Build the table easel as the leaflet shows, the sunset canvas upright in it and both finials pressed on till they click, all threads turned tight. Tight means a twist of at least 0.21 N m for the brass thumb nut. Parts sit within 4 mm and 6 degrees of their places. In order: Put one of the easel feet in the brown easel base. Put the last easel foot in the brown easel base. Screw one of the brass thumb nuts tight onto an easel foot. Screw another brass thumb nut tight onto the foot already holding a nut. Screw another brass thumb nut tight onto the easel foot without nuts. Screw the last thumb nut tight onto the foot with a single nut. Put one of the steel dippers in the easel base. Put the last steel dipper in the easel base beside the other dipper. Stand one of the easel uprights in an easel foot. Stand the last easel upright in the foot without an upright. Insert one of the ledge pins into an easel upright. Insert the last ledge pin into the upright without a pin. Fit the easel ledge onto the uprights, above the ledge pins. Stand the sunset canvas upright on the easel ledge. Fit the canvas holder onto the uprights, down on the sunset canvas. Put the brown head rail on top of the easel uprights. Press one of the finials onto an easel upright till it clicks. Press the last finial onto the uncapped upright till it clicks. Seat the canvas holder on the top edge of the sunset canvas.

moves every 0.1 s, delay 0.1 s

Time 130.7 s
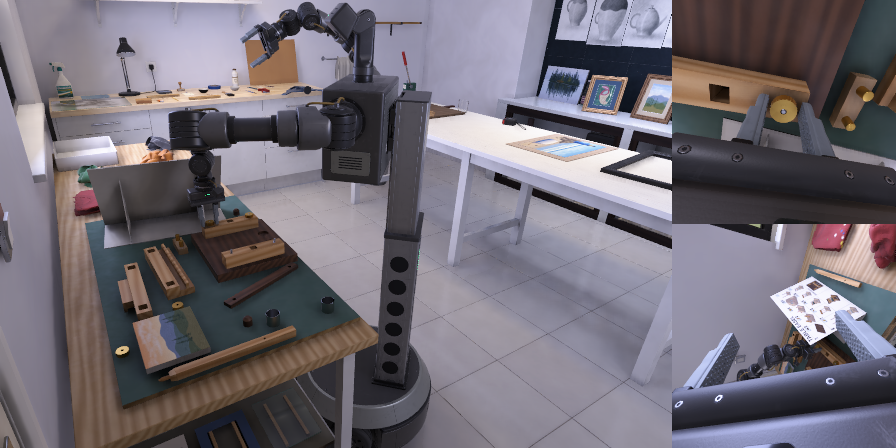C526 R411538698427550454516578561110e518527750 L392664584500600500417500444035e403570530

L500500500500457500500
L500501500500479500500
hold
L500501499500501500500
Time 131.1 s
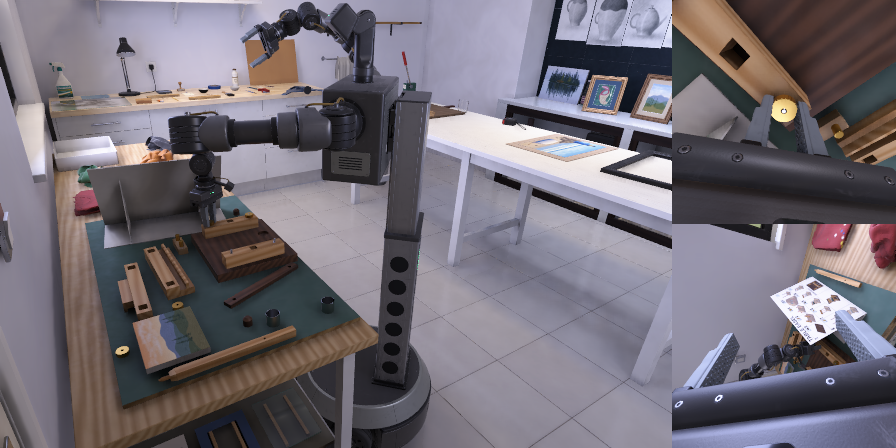C526 R412538698427550454516578561110e518527750 L393664584500600500461500408025e403573529

L500501499500518500500e500494501
L500501499500539500500
L500501499500555500500
L500501500500560500500e499490504
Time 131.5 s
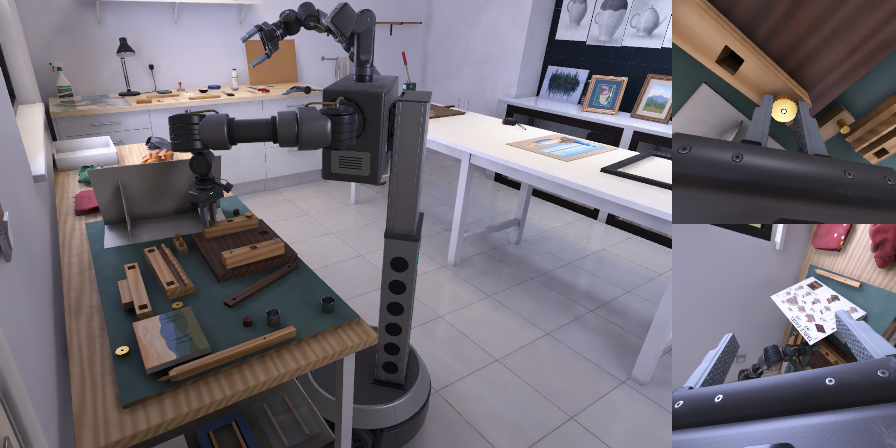C526 R412538699427550454516578561110e518527750 L393664584500600500435500424025e403571530

L500501500500560500500
L500501500500560500500
L500501500500561500500e500489506
L500501500500561500500
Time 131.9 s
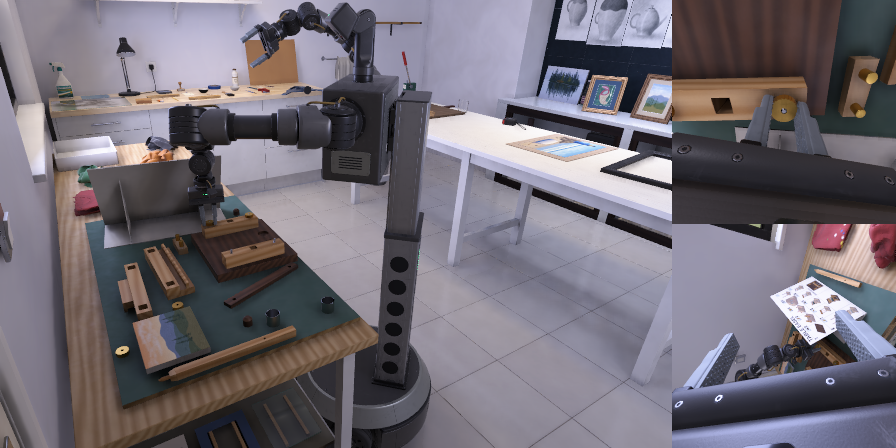C526 R412538698427550454516578561110e518527750 L392664584500600500402500482025e403568531

L500501500500560500500
L500501500500560500500e500488505
L500501500500560500500
L500501500500561500500
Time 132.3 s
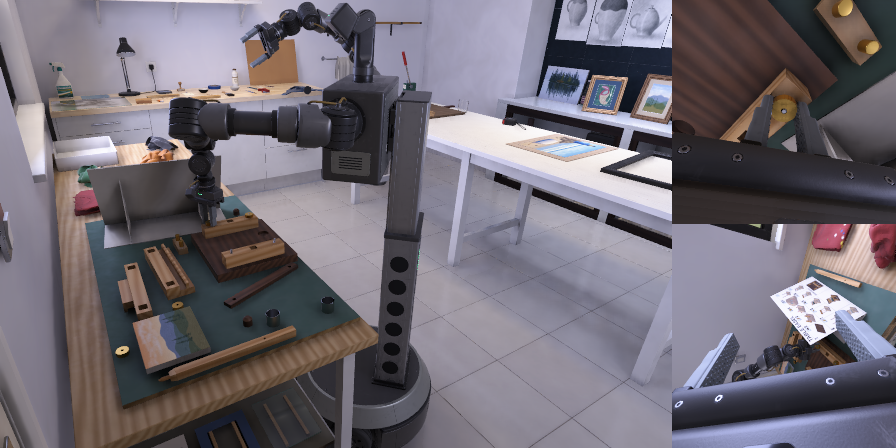C526 R412538698427550454516578561110e518527750 L392664584500600500418500557025e403564533

L501501500501560500500e501488506
L501501499501561500500
L501501499501560500500
L501501499500561500500e500498501
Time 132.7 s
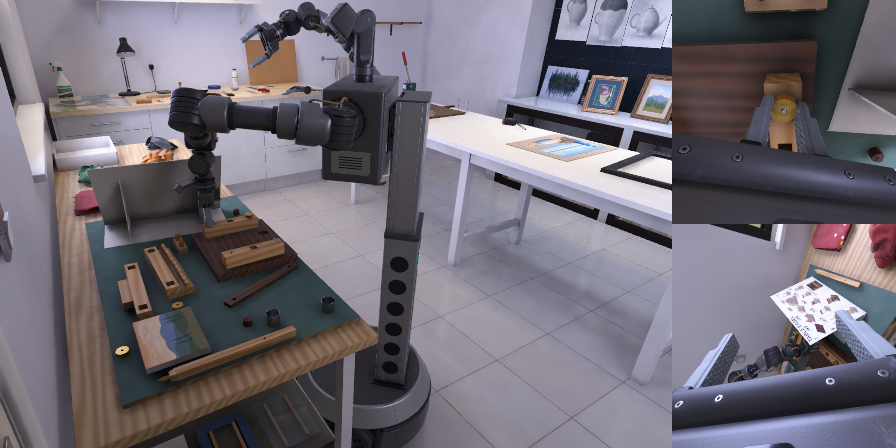C526 R412538699427550454516578561110e518527750 L392664584501600500482500598025e403559536

L501501499500560500500
L501501499501560500500e500503499
L501501499501560500500
L501501499501560500500e500503498
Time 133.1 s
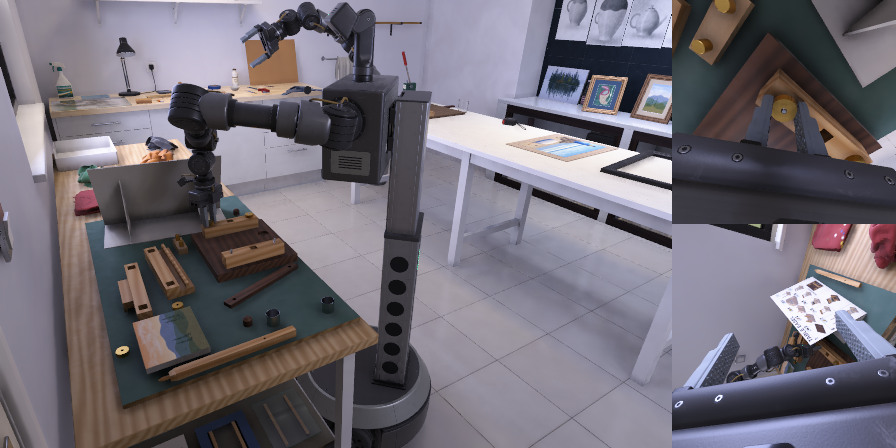C526 R412538699427550454516578561110e518527750 L392664585500600500565500576025e404557537

L501501499501560500500e500502498
L500501499501560500500e499504497
L500501499500560500500e499504497
L500501499500561500500
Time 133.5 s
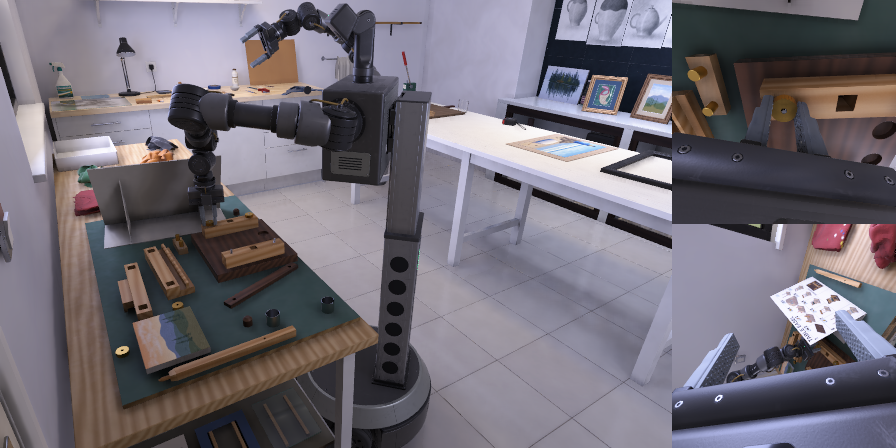C526 R411538699427550454516578561110e518527750 L392664585500600500599500517025e404558536

L500501499500561500500e500502499
L500501499500560500500
L500501499500560500500
L500501499500559500500
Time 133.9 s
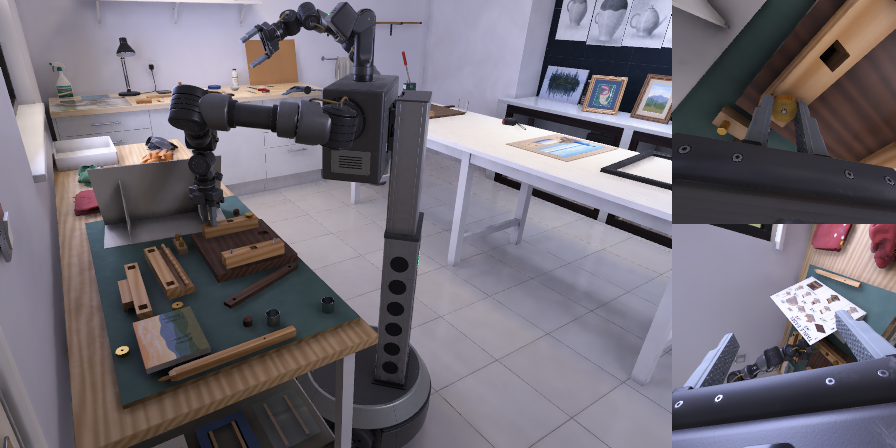C526 R412538699427550454516578561110e518527750 L392664585500600500575500434025e404557537

L500501499500543500500
hold
hold
hold
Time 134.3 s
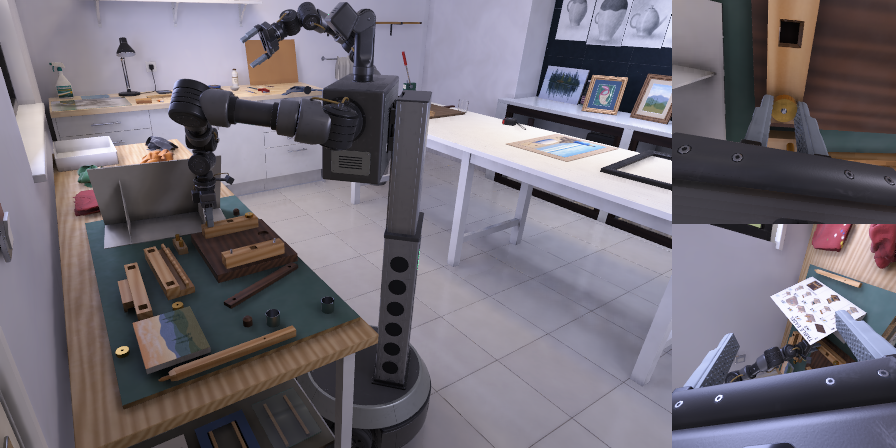C526 R412538699427550454516578561110e518527750 L392664584500600500537500407025e404555538

L500500499500500500500
hold
hold
hold
L500500499500500500500
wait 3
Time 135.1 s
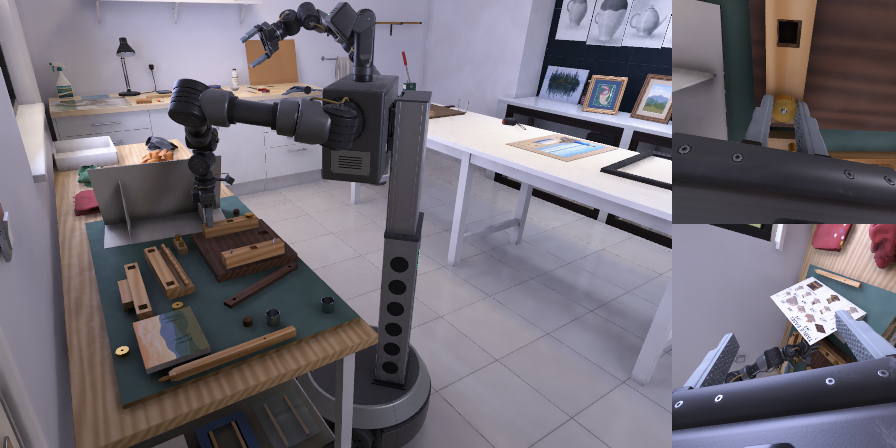C526 R411538699427550454516578561110e518527750 L392664584500600500535500406025e404555538

hold
L500500500500499500510
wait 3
L500500500500490500500
L500500500500469500500
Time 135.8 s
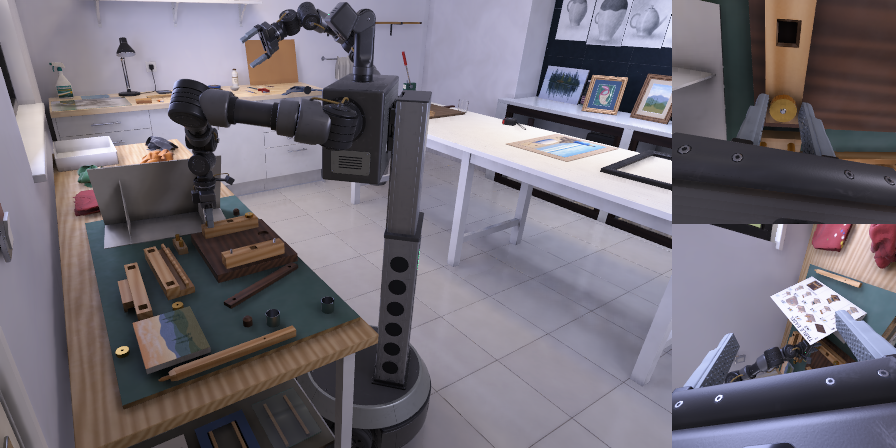C526 R411538698427550454516578561110e518527750 L393664584500600500537500407035e404555538

L500501499500450500500
L500501499500441500500
L500501499500440500500
L500500500500440500500
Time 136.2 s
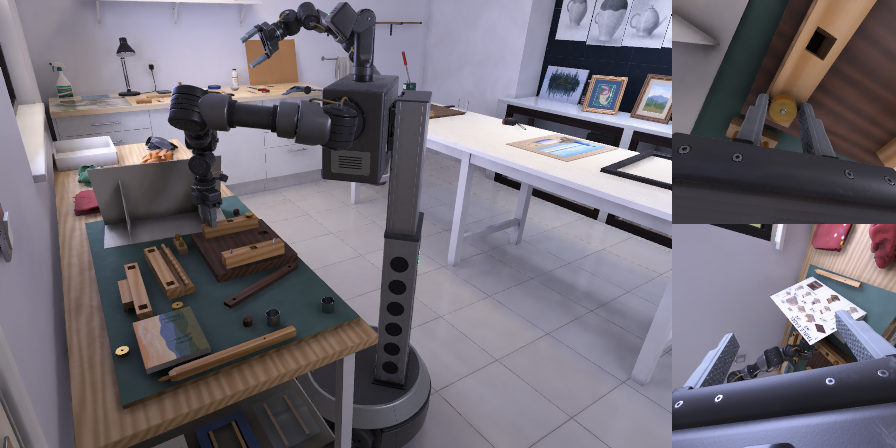C526 R411538699427550454516578561110e518527750 L393664584500600500578500438035e403559536

L500500500500439500500e500510496
L500500500500440500500
L500500500500440500500
L500499500500440500500
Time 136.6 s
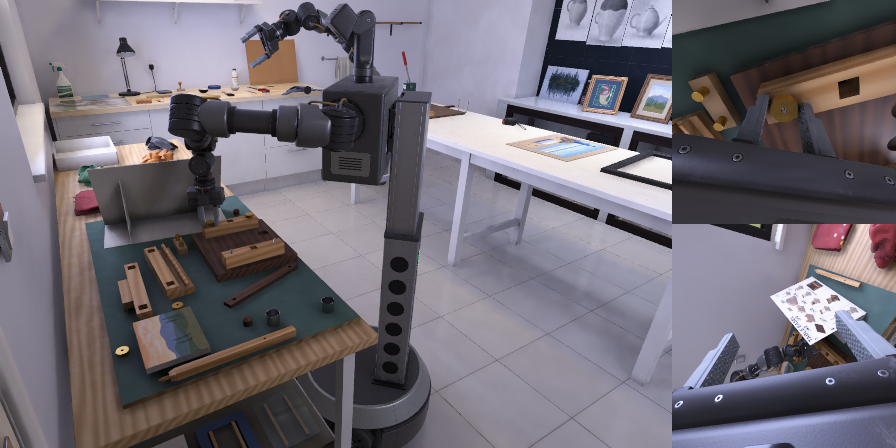C526 R412538699427550454516578561110e518528750 L392665584500600500599500511035e403563533

L500500500500439500500
L500500500500440499500
L500500500500440499500
L500500500500440500500e499509497
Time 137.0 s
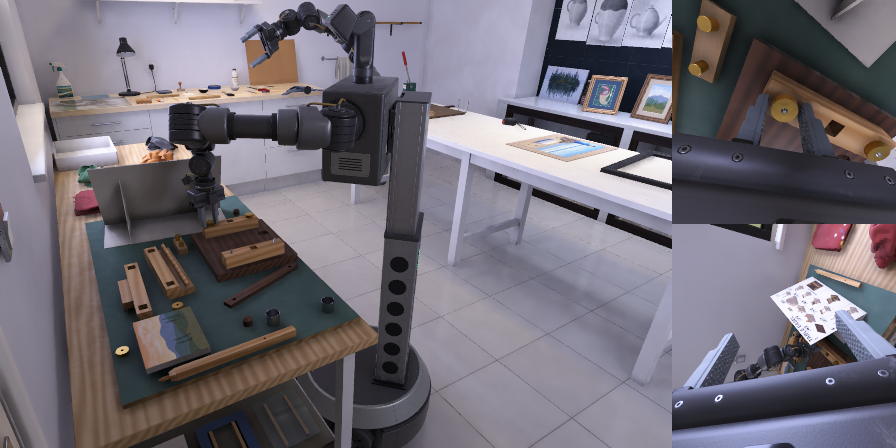C526 R411538698427550454516578561110e518528750 L392664584501600500554499584035e403569530

L500500500499440500500
L501500500499439500500e501505499
L500501500500440500500e499501501
L500500500500440500500
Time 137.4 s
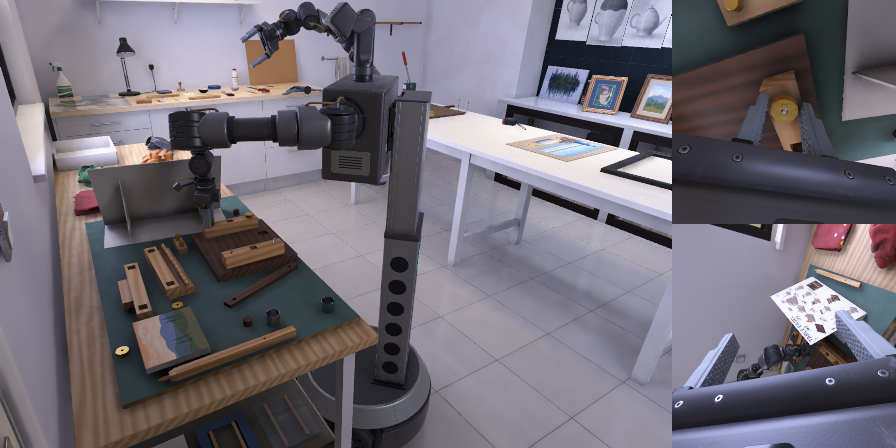C526 R412538698427550454516578561110e518527750 L392664584500600500488500599035e403571530

L500500500500440500500e499501501
L501499500500439499500e499498501
L500500500500440500500
L500500500500440500500e499499501
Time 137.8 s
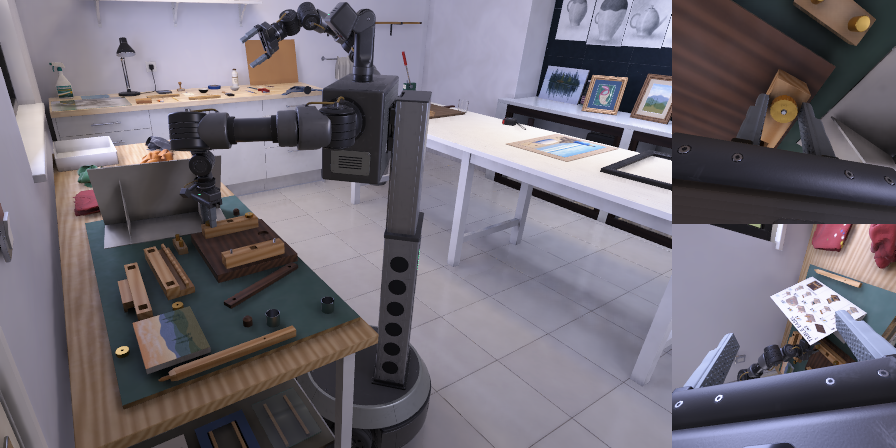C526 R411538698427550454516578561110e518527750 L392664584500600500416500554035e403571530

L500500499500440500500e499499500
L500499500500440499500
L500500500500440499500e500500500
Re500501501 L500501500500440499500e500499501
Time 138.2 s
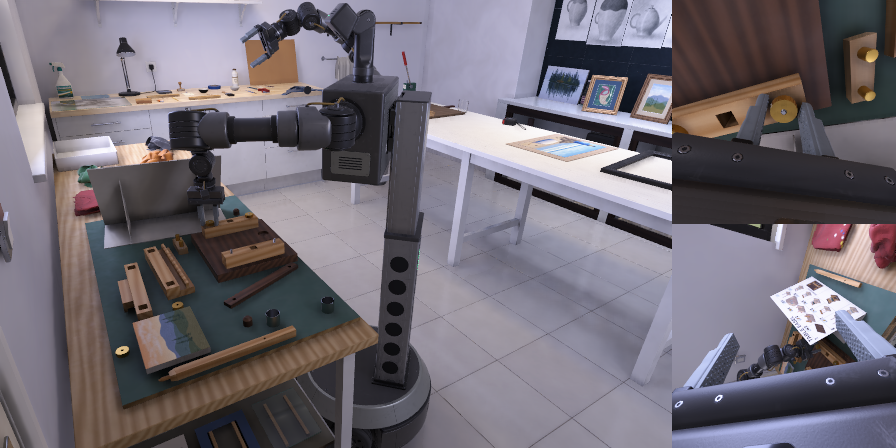C526 R411538699427550454516578561110e518527750 L392664584500600500402500478035e403571530

L500500499500440500500
L501499500500440500500
L501500500500449500482
L500500500500470500500
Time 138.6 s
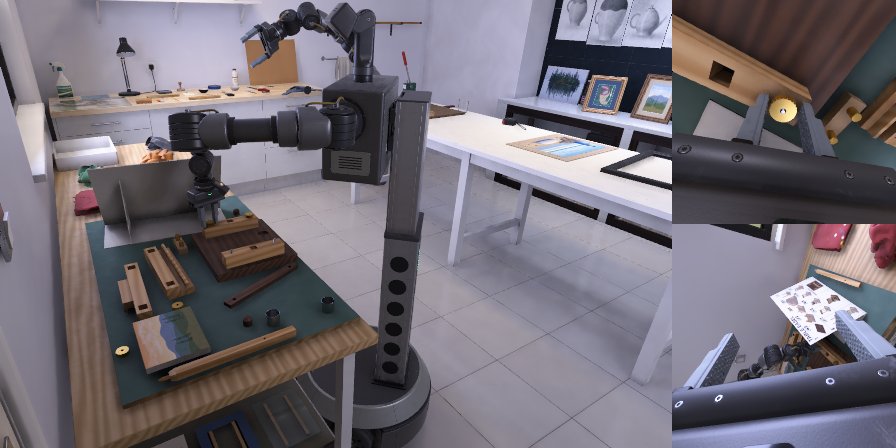C526 R412538699427550454516578561110e518527750 L392664584500600500439500421035e403572529

hold
hold
L500500499500510500500e499496502
L500500499500531500500
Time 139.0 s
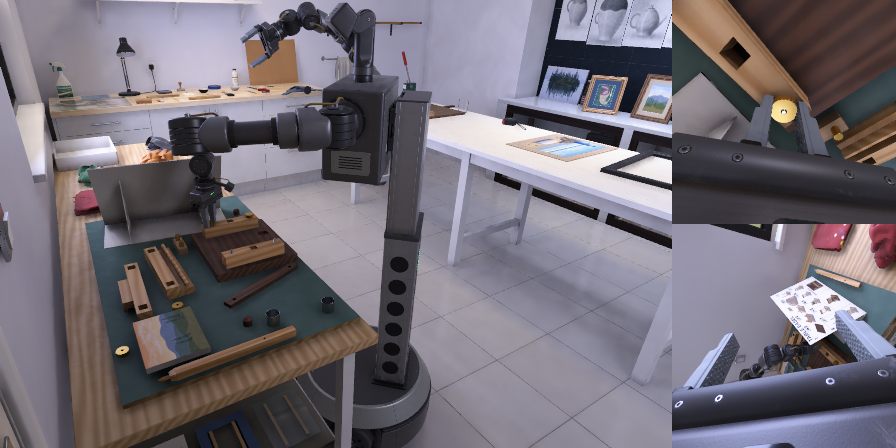C526 R412538698427550454516578561110e518527750 L393664584500600500462500408025e403574529

L500500499500549500500
L500500499500558500500e498490504
L500500500500560500500
L500500500500560500500
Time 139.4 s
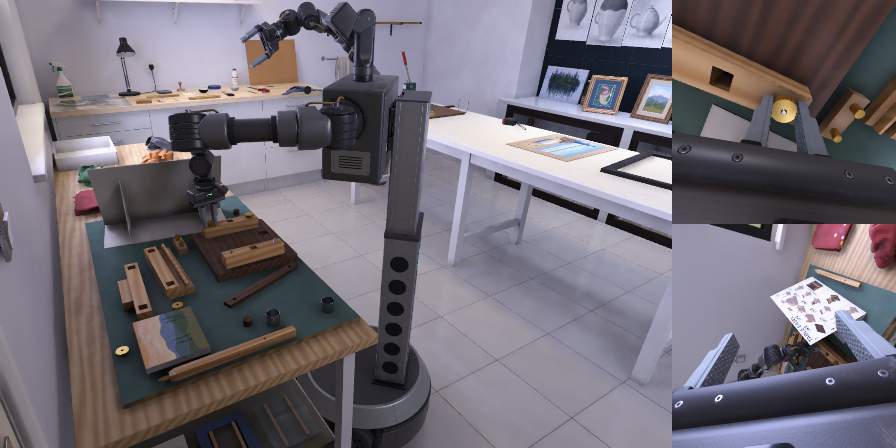C526 R412538699427550454516578561110e518527750 L392664584501600500415501447025e403570530

L500500500500561500500e499487505
L500500500500560501500
L500500500500561501500
L500500500500560500500e500487506
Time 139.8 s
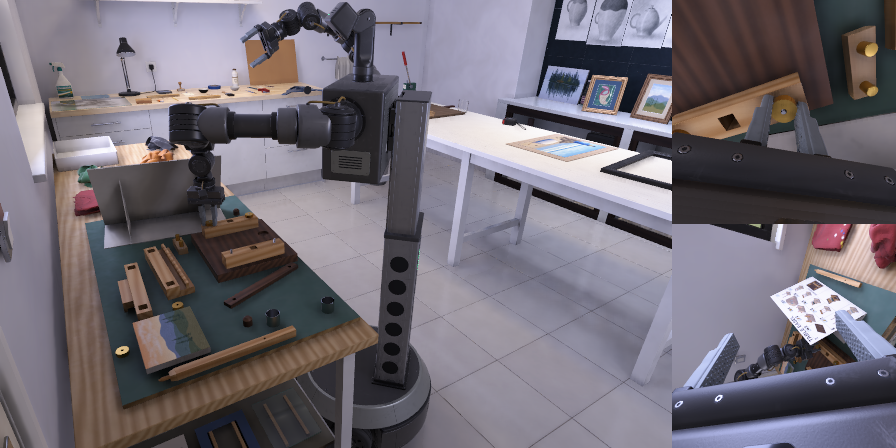C526 R411538698427550454516578561110e518527750 L392664584501600500403501524025e403566532

L500500500500560500500
L500500500501560500500
L501500500501560500490
L501500499501560500500e501488506
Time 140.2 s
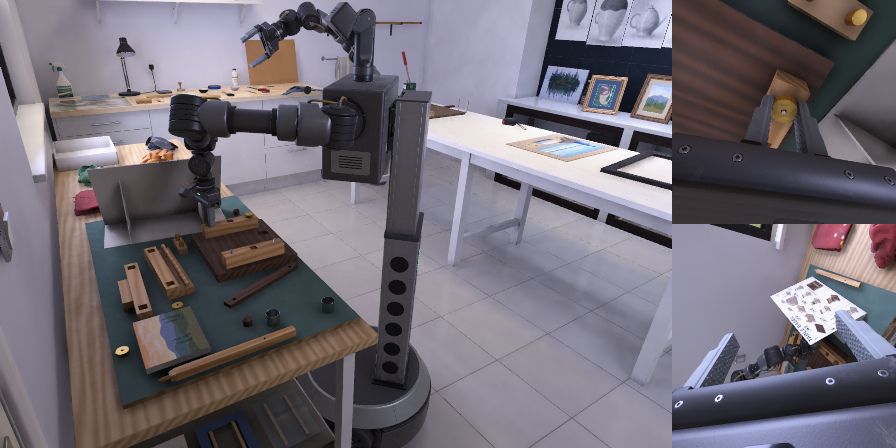C526 R412538699427550454516578561110e518527750 L392665584501600500448501585025e403561534

L501501499501560500500
L501501499501561501500e501492504
L501501499501560501500e500498499
L501501499501561500500
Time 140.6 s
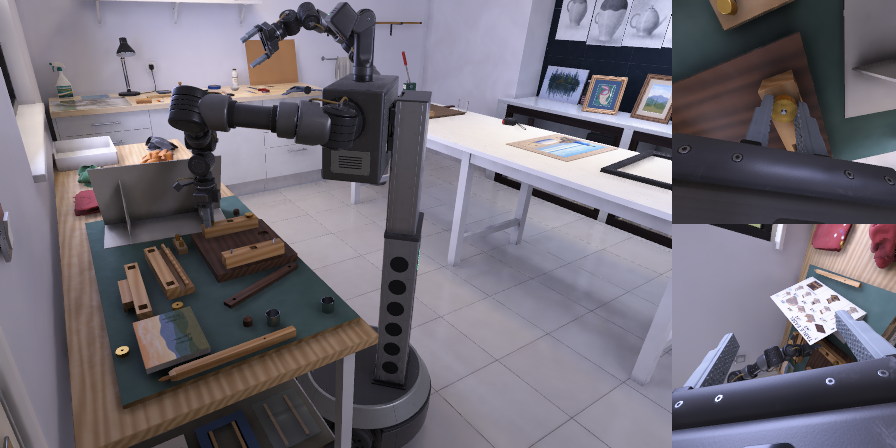C526 R412538699427550454516578561110e518527750 L392665584501600500514500599025e403558536

L501501499500561500500e500502499
L501501499500560500500
L501501499500560500500e500504497
L501501499500560500500
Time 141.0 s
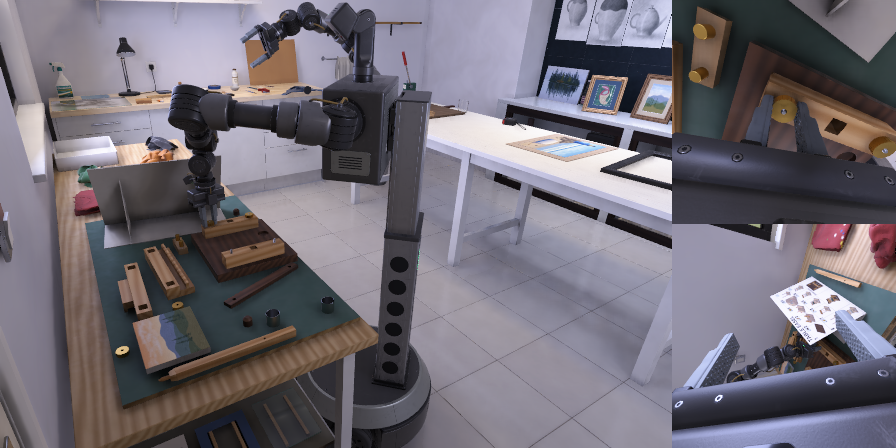C526 R411538699427550454516578561110e518528750 L392665585500600500586500552025e404558537

L500501499500560500500e499505496
L500501499500560500500
L500501499500561500500e500500499
L500501499500560500500e500500499
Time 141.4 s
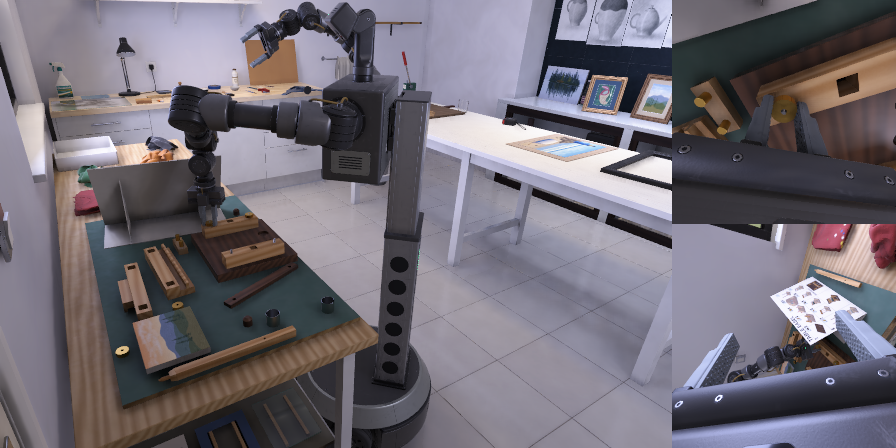C526 R412538698427550454516578561110e518527750 L392665585500600500597500475025e403558537

L500501499500560500500
L500501499501560500500
L500501499500551500500
L500501499500529500500
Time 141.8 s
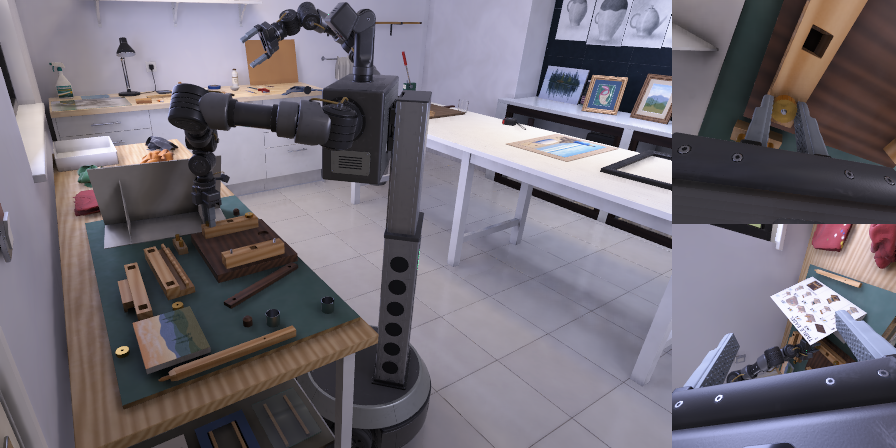C526 R412538698427550454516578561110e518527750 L393665584500600500551500414025e404556538

L500501499500511500500
hold
hold
L500500499500500500500
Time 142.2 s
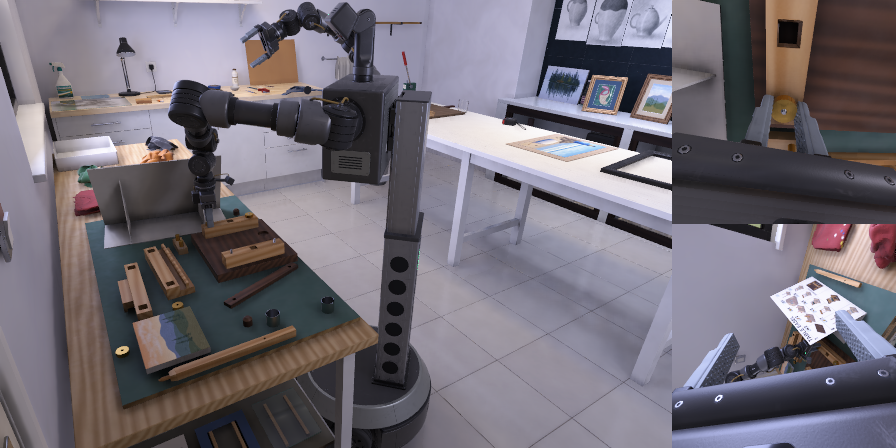C526 R412538699427550454516578561110e518527750 L393665584500600500536500407025e404556538

hold
hold
hold
L500500500500500500500
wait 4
L500500499500500500510
hold
hold
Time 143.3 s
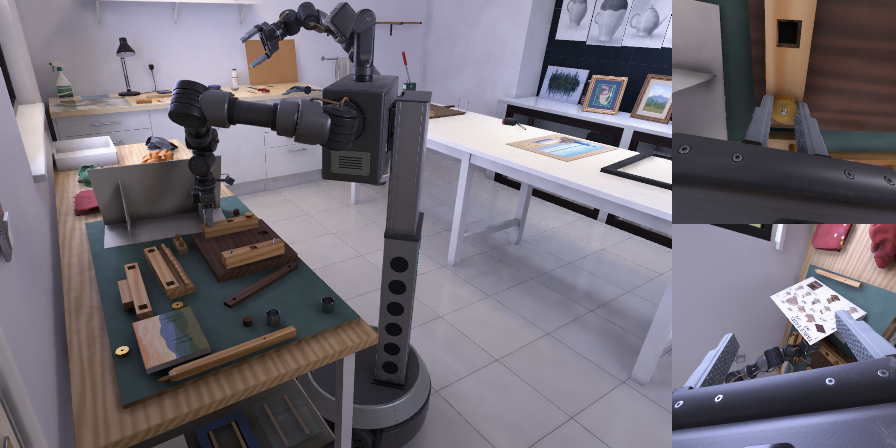C526 R411538699427550454516578561110e518527750 L393665584500600500535500406032e404556538

hold
L500500500500487500500
L500500500500466500500
L500501500500448500500
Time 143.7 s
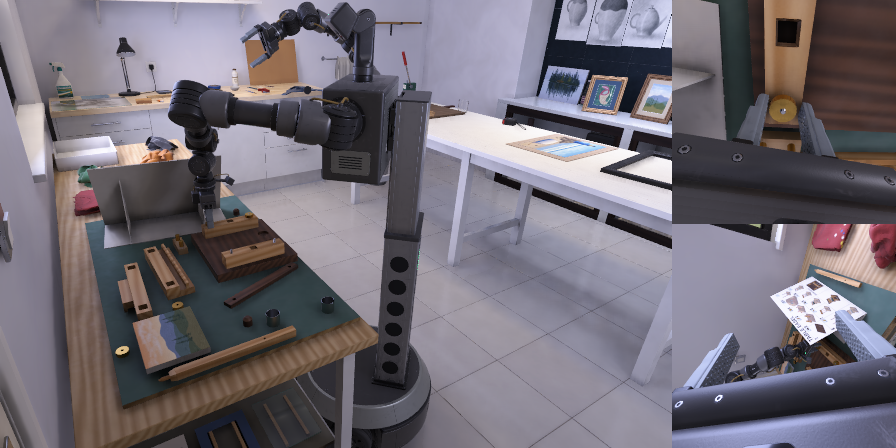C526 R411538698427550454516578561110e518527750 L392665584500600500544500410035e404557537

L500501500500441500500
L500500500500440500500
L501500500500440500500
L501500500500440500500e500510496
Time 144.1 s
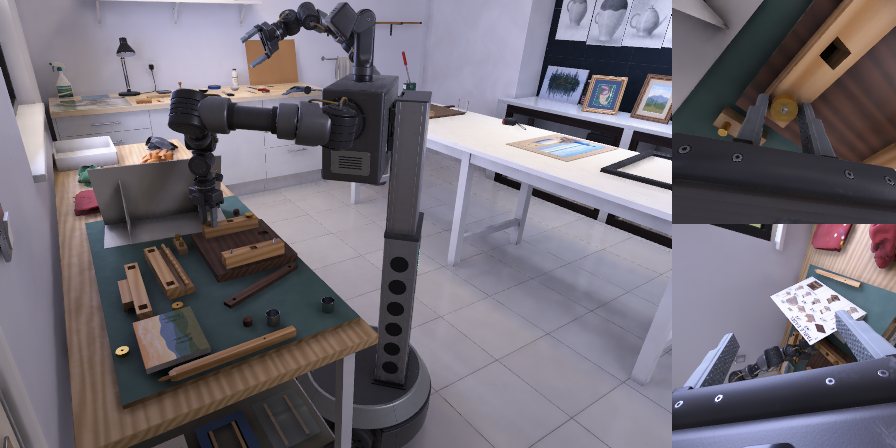C526 R411538698427550454516578561110e518527750 L392665584500600500590500456035e403561535

L500501499500440499500
L500500499500440499500
L500501500500440500500
L500501500500440500500
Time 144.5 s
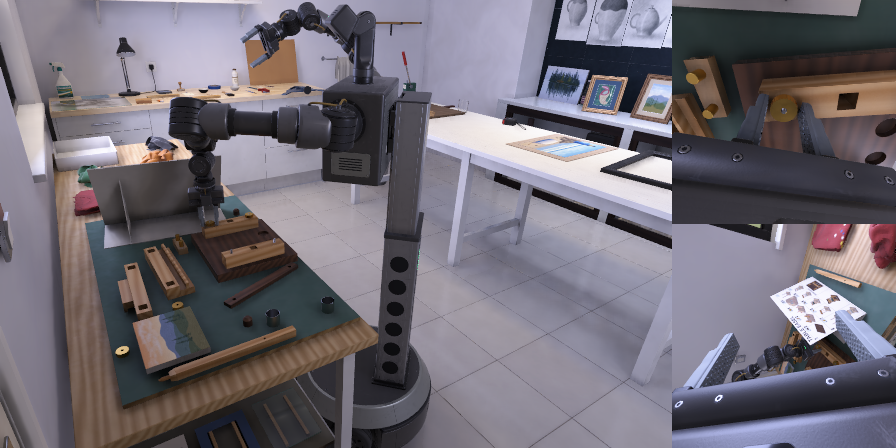C526 R412538699427550454516578561110e518528750 L393665584501600500591499542035e403566532

L500500499500440500500
L500500499500440500500e499508496
L500501500499439500500
L500501500500439500500
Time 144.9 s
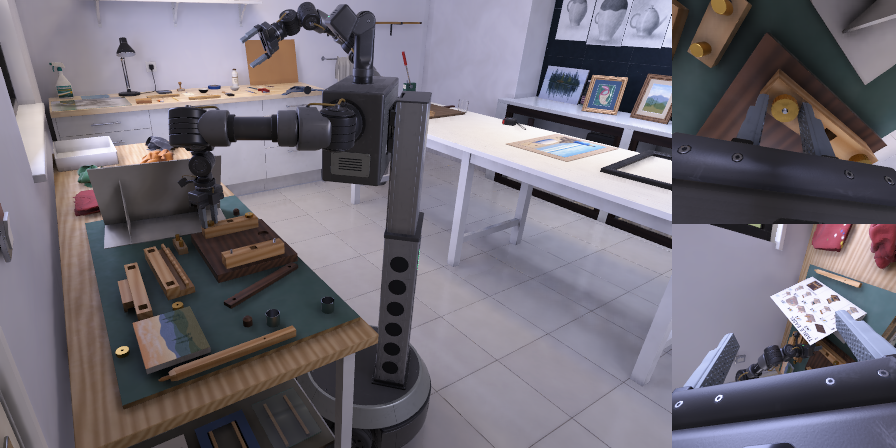C526 R411538698427550454516578561110e518527750 L392665584500600500535500594035e403569530

Re501501500 L501501500500439499500e500505499
Re500500499 L500500500500440499500e500500500
L501500500500440499500
L500501500500440500500e499501501
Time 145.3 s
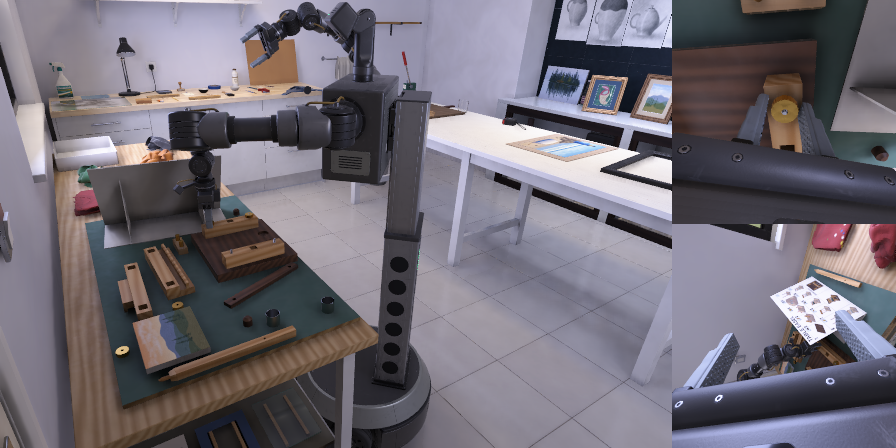C526 R411538698427550454516578561110e518527750 L392665584501600500466500594035e403571530

L500500500500440500500
L500500500500440500500e499501501
L501500500500440499500e499498501
L501500500500440499500
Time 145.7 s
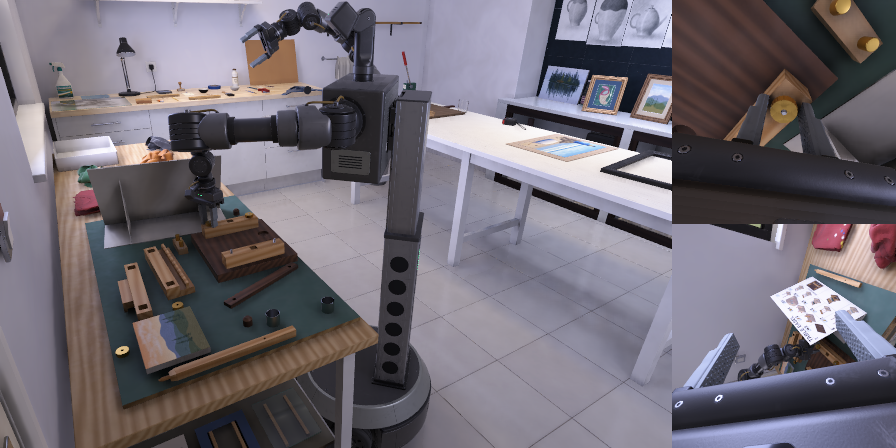C526 R412538698427550454516578561110e518527750 L392665584500600500410500543035e403572530

L500500501500440500500e500503500
L500501500500439500500e499500501
L500500499500439500500
L500500499500440499500e500502499
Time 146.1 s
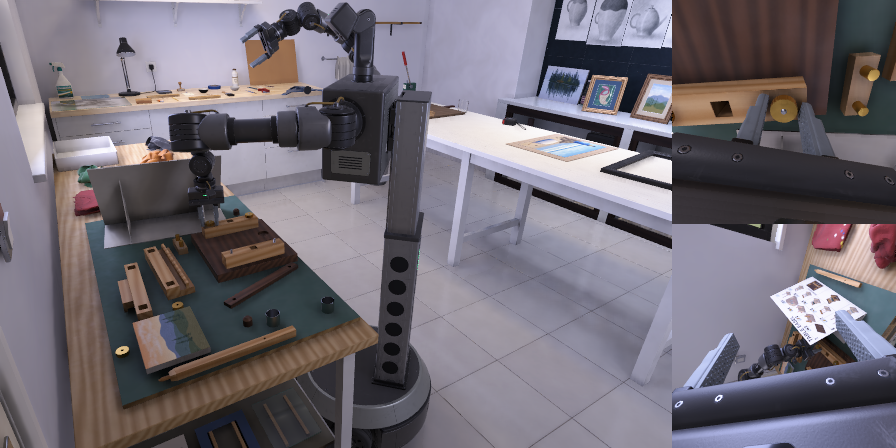C526 R412538699427550454516578561110e518527750 L392665584500600500410500457035e403571530

L500500500500440499500e500502500
L500500500500451500482e499497502
L500500500500472500500
hold
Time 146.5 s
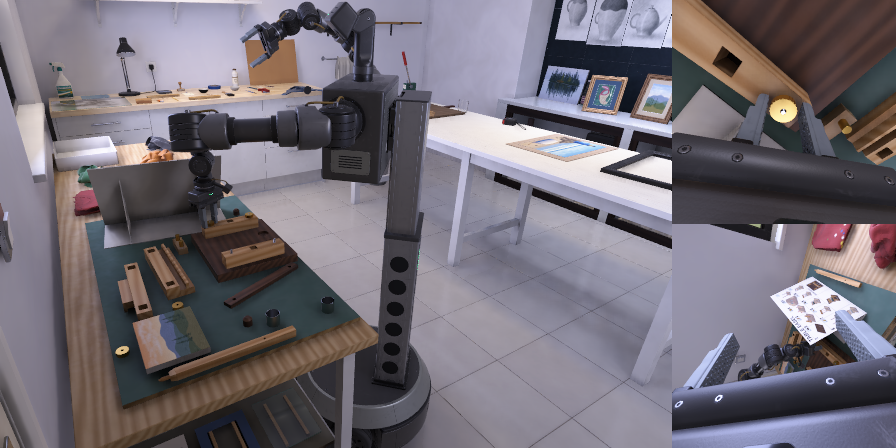C526 R411538698427550454516578561110e518527750 L392665584500600500458500409027e403571530

hold
L501500499500512500500
L501500499500533500500
L501500499500551500500e499489503
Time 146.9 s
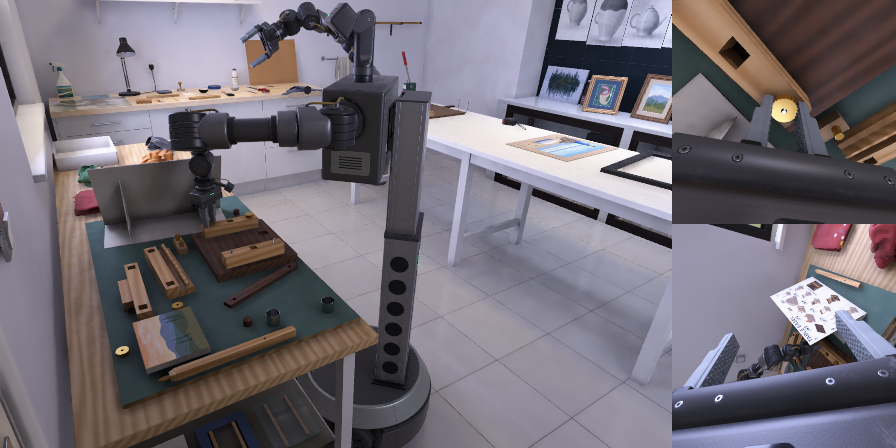C526 R411538699427550454516578561110e518527750 L392665585500600500454500411025e403571530

L501500499500559500500
L501500499500561500500
L500500499500562500500e500488506
L500500499500562500500
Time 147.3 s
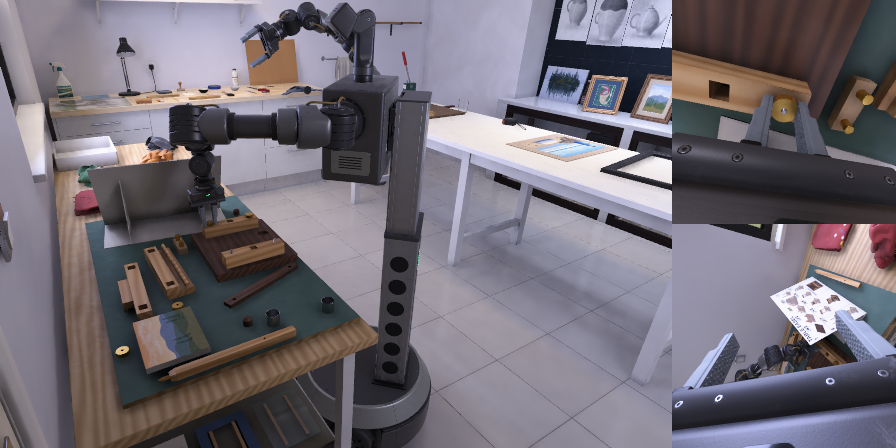C526 R412538699427550454516578561110e518527750 L392665585500600500410500457025e403568531

L500500499500561500500
L500500499500561500500e500488504
L500500499501561501500
L500500499501561501500e501486506
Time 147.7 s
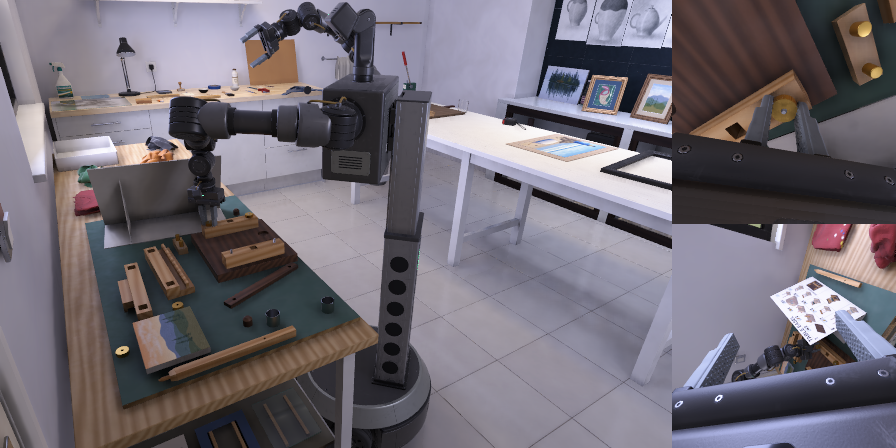C526 R412538699427550454516578561110e518527750 L392665584501600500406501534025e403563534

L500500499501561500500
L500500499500561500500
L500500499500561501500e500498500
L500500499501561501500
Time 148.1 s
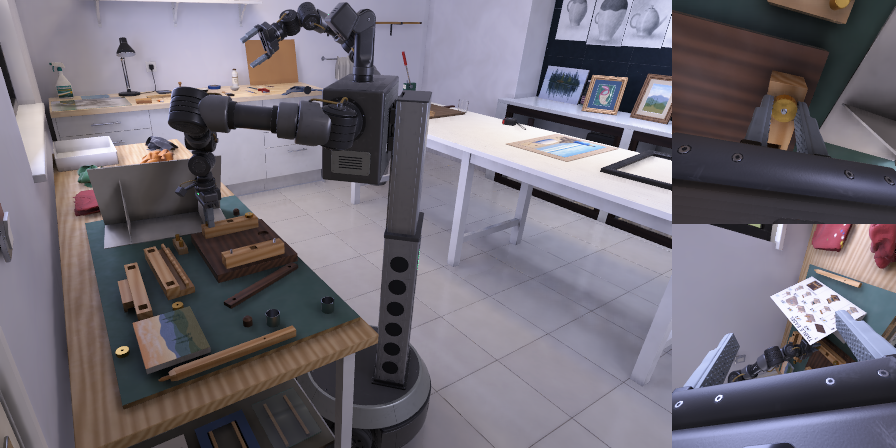C526 R412538699427550454516578561110e518527750 L392665584501600500467500595025e403558536

L500500499501560500500e500502498
L500500499501560500500
L500500499501560500500e500502498
L500500499501561500500
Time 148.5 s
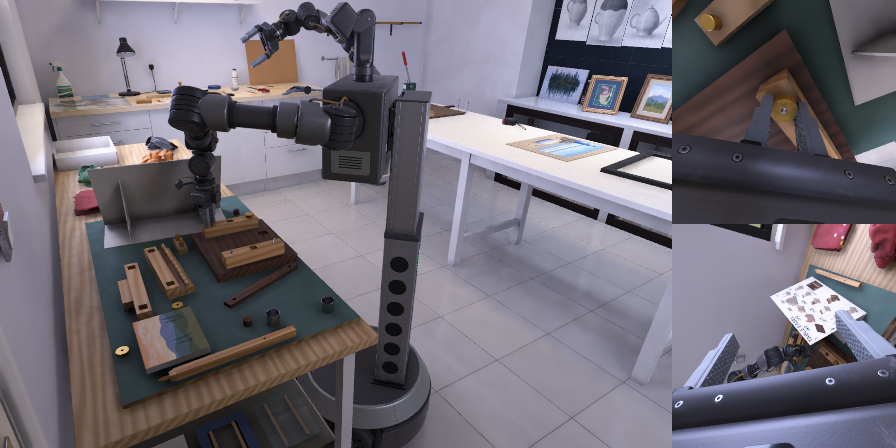C526 R412538699427550454516578561110e518527750 L392665584501600500535500594025e403558536

L500500500501561500500e500501498
L500500500501553500500e500503498
L500500500501539500500
L500500500501527500500
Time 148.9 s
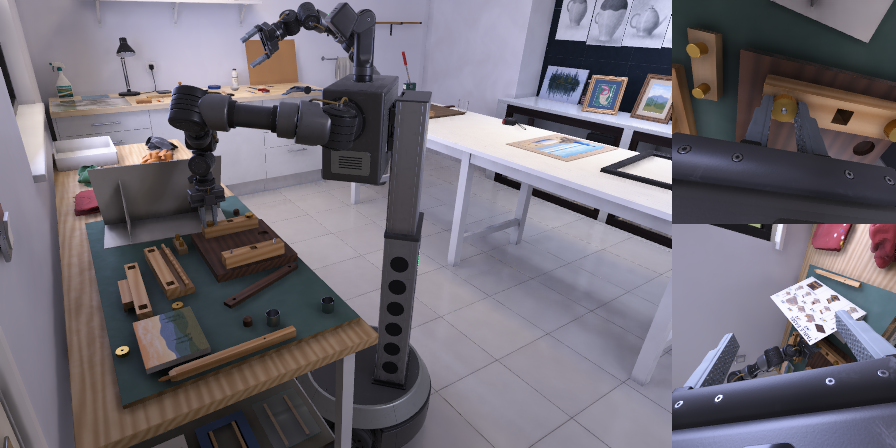C526 R412538699427550454516578561110e518527750 L392665584501600500593500538025e403559536

L500500500501521500500
L500500500500521500500
L500500500500521500500
L500500500500521500500e499505496
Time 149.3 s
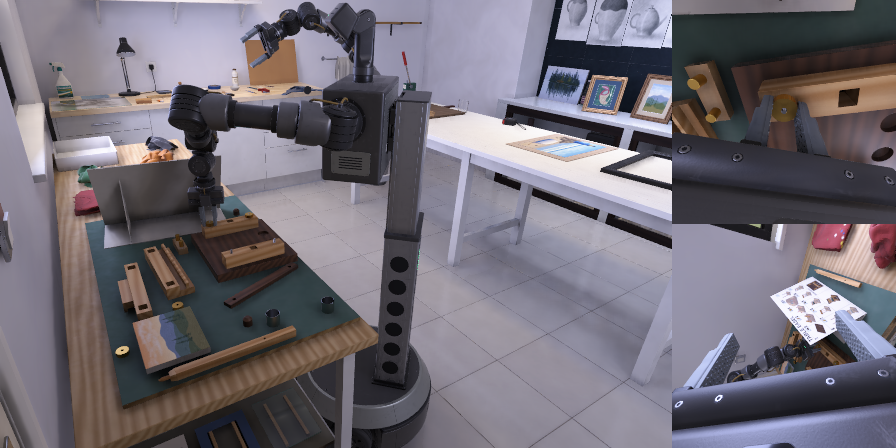C526 R412538698427550454516578561110e518527750 L392665584501600500599499510025e404558537

L500500500500495500500e500500500
Le500500500
hold
hold
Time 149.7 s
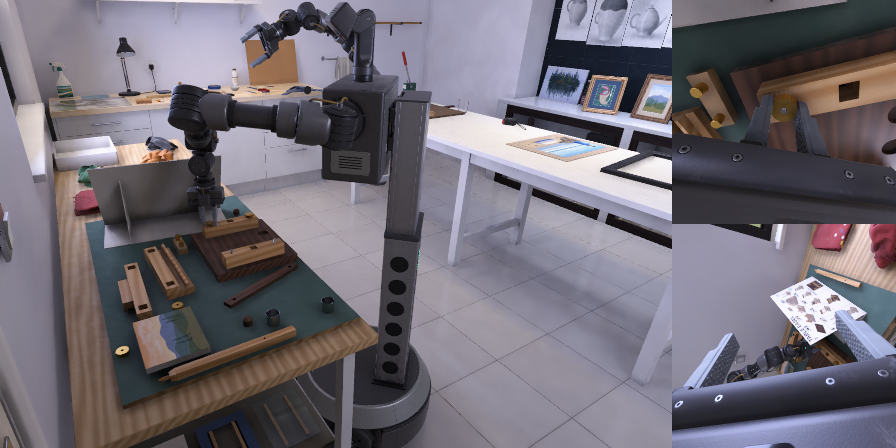C526 R411538698427550454516578561110e518527750 L392665584500600500600500509025e403558537

hold
L500500500500498500517
hold
hold
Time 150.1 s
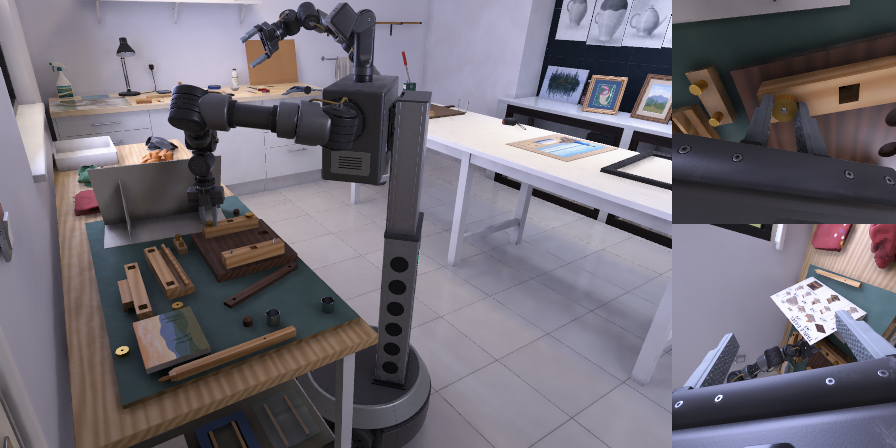C526 R412538698427550454516578561110e518527750 L392665584500600500599500511036e403558537

hold
L500498500
L500493499
L500485500
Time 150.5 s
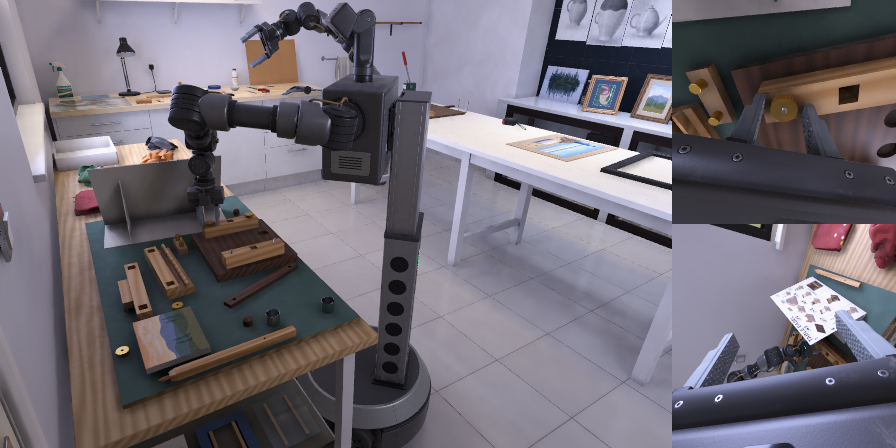C526 R411538698427550454516578561110e518527750 L392664584501600500599500512042e404557536

L500475500
L500471500
L500474499
L501483500
